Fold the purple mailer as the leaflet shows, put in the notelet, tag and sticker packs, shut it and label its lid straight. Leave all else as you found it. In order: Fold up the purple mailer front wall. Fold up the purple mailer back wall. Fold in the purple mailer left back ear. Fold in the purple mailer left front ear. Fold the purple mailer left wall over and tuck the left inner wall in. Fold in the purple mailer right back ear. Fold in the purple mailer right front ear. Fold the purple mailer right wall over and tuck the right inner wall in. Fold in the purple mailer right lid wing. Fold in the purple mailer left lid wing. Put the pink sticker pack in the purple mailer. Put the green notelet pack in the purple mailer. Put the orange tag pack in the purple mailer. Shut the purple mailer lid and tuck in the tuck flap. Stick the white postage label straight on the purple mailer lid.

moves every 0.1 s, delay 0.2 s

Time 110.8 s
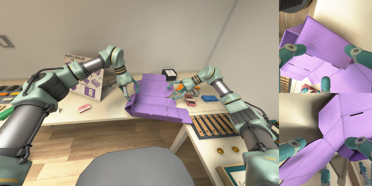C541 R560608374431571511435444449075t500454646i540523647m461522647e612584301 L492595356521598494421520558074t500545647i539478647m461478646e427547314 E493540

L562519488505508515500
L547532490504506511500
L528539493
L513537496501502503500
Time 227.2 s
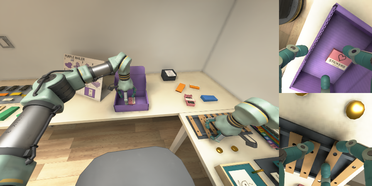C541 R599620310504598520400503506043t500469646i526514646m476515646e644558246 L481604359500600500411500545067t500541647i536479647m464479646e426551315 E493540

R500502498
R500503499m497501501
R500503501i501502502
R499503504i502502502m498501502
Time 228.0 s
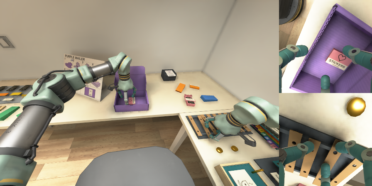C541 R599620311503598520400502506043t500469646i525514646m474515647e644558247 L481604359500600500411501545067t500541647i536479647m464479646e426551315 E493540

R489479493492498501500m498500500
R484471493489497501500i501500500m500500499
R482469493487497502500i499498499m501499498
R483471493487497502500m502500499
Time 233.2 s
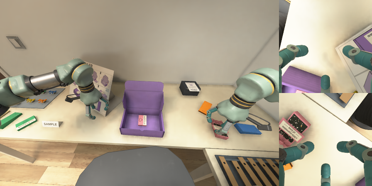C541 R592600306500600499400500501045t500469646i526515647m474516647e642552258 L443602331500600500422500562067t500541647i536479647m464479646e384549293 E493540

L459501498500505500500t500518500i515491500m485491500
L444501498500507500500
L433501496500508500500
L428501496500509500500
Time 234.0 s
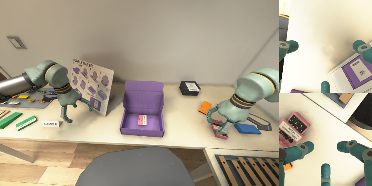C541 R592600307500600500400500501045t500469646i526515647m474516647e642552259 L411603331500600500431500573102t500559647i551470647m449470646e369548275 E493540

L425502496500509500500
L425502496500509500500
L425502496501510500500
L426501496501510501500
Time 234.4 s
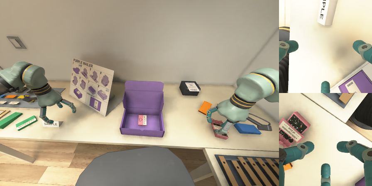C541 R592600307500600500400500501045t500469646i526515647m474516647e642552259 L388604330501600499439501579102t500560647i551470647m449470647e363548265 E493540

L426502495500510501500
L426501496500509501500
L426502496500509500500
L426501496501509500500
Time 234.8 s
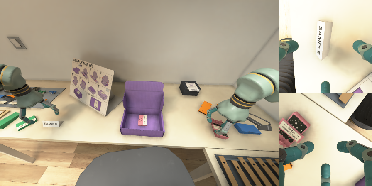C541 R592600307500600500400500501045t500469646i526515647m474516647e642552259 L365605330500600500447501585102t500560647i551470647m449470647e361548259 E493540

L426502496501510500500
L428503496500510501500
L436511496500509501500
L448520496500507501500
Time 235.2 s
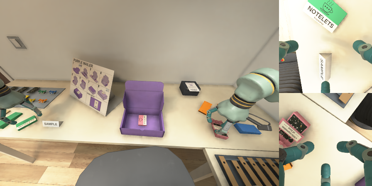C541 R592600307500600500400500501045t500469646i526515647m474516647e643552259 L342606329501600500456501590102t500560647i551470647m449470647e362548261 E493540

L466526497
L481527498
L492519499
hold
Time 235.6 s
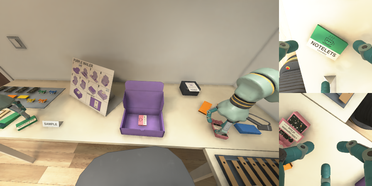C541 R592600307500600500400500501045t500469646i526515647m474516647e643552259 L329613329501600500461501592102t500560647i551470647m449470647e365551268 E493540

L500503499
hold
hold
hold
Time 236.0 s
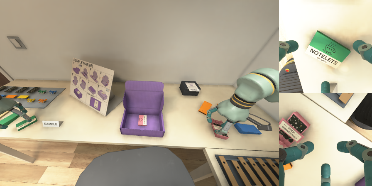C541 R592600307500600500400500501045t500469646i526515647m474516647e642552259 L328616329501600500461500592102t500560647i551470647m449470647e365553269 E493540

hold
hold
L502498498
L503498498
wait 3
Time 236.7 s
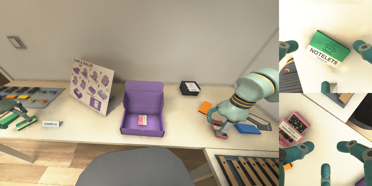C541 R592600307500600500400500501045t500469646i526515647m474516647e643552259 L328616328500600500461500592102t500560647i551470647m449470647e365553268 E493540

hold
L499506497500502500500t500492500i494504500m507504500
L498513496500504500500t500487500i490506500m511506500
L497523496i490506500m511506500
L498527497i490506500m510506500
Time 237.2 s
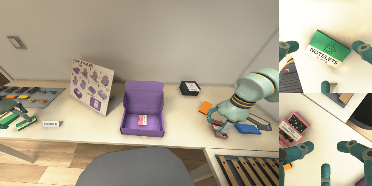C541 R592600307500600500400500501045t500469646i526515647m474516647e642552259 L328617328500600500463500593090t500553647i546473647m454473647e365554268 E493540

L500522498t500497500i490506500m510506500
Lt500490500i490506500m510506500
Lt500488500i489506500m510506500
Lt500488500i489506500m510506500
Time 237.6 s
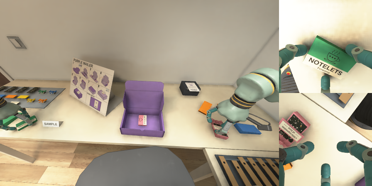C541 R592600307500600500400500501045t500469646i526515647m474516647e643552259 L328625328501600500465500593066t500544647i535480647m466480647e365558268 E493540

Lt500499499i497502499m503502499
Lt500495498i493505497m507505497
L500499499t500494497i491505496m509506496
L500492499t500493498m508505497
L501482499t500493499i492504498
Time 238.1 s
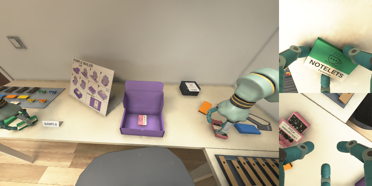C541 R592600307500600500400500501045t500469646i526515647m474516647e642552259 L328625328500600500464500593061t500542647i533482647m468482647e365558268 E493540

L501471499
L502461498
L509452498
L519448498500498500500
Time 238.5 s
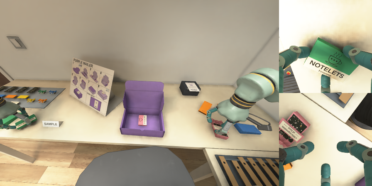C541 R592600307500600500400500501045t500469646i526515647m474516647e643552259 L328620328500600500465500593061t500542646i532482646m468482646e365554268 E493540

L538456497500495500500
L555470496500493500500
L569484494500492500500
L575492494500491500500
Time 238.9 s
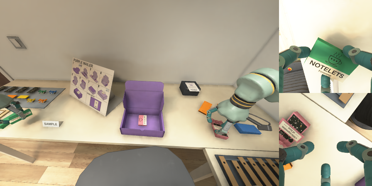C541 R592600307500600500400500501045t500469646i526515647m474516647e643552259 L334606327500600500462500592061t500542646i532482646m468482646e362548261 E493540

L578496494500490500500
L578498495500490500500
L579499495500490499500
L579499495500491499500
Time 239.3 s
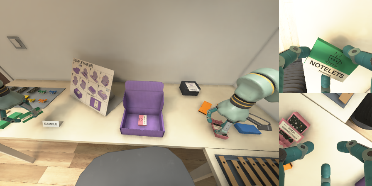C541 R592600307500600500400500501045t500469646i526515647m474516647e642552259 L357603326500600500453500588061t500541646i532482646m468482646e360548255 E493540

L579499494500490499500
L578498494500490499500e507500519
L578498494500490499500e510499525
L578499494500490499500e513498530
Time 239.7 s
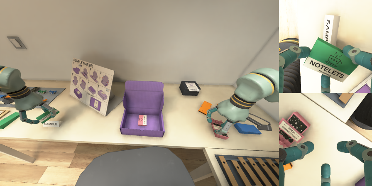C541 R592600307500600500400500501045t500469646i526515647m474516647e642552259 L381604325500600500444500583061t500541646i532482646m468482646e360549258 E493540

L578499495500490500500e516499535
L578499495500490500500e519502539
L578498495500490500500
L577499494500490499500
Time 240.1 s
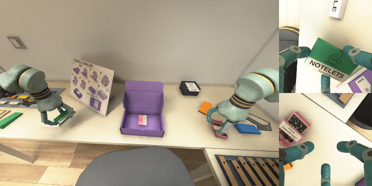C541 R592600307500600500400500501045t500469646i526515647m474516647e642552259 L405603323500600500436500577061t500541646i532482646m468482646e365548268 E493540

L577499494500490499500
L577499494500490499500
L577499494500491499500
L577498495500491499500
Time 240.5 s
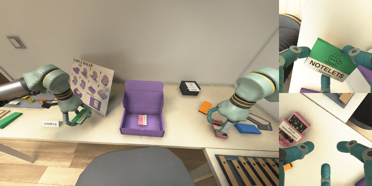C541 R592600307500600500400500501045t500469646i526515647m474516647e642552259 L429603322500600500428500570061t500541646i532482646m468482646e374549282 E493540

L577499495500491499500
L577499495500491499500
L578499494500492500500
L578499494
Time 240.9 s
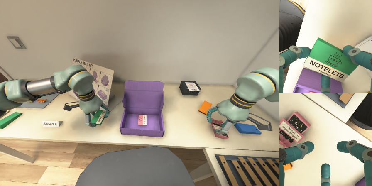C541 R592600307500600500400500501045t500469646i526515647m474516647e642552259 L453603320500600500422500562061t500541647i532482646m468482646e390551298 E493540

L577499494500496500500
L576500495i493505498m508505498
L575501501
L572503509501500499500
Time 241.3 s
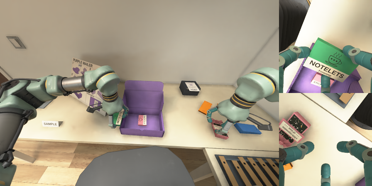C541 R592600306500600500400500501045t500469646i526515647m474516647e642552259 L477603319499600500418500557061t500541646i532482646m468482646e411552310 E493540

L562507522
L549513531
L532524529
L517533520
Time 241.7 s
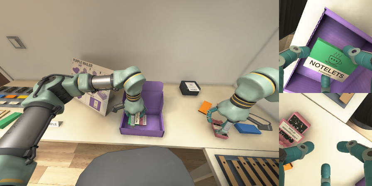C541 R592600306500600500400500501045t500469646i526515647m474516647e642552259 L499605322500600500418500557061t500542647i532482646m468482646e431553316 E493540

L507535510
L501532503
L500525500
L500519499
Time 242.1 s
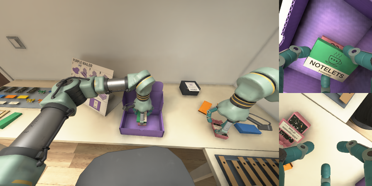C541 R592600306500600500400500501045t500469646i526515647m474516647e642552259 L505614329500600500418500557061t500542647i532482646m468482646e436560316 E493540

L500512499
hold
hold
hold
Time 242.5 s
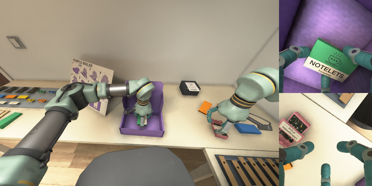C541 R592600306500600500400500501045t500469646i526515647m474516647e642552259 L505621329500600500418500557061t500542647i532482646m468482646e436563316 E493540

hold
hold
L498499499m507506498
hold
L497500499
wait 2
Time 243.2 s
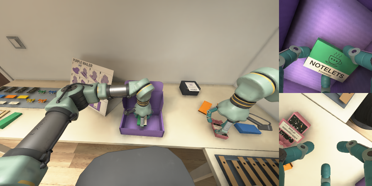C541 R592600306500600500400500501045t500469646i526515647m474516647e642552259 L505621329500600500418500557061t500542647i532482646m468482646e436563316 E493540

hold
Lt500495499i495503499m506504499
Lt500498500i498501500m502501500
Lt500501500i501500500m499500500
Lt500502500i502499500m498499500
Lt500504500i503498500m497499500
Lt500504500i504498500m497499500
Lt500502500
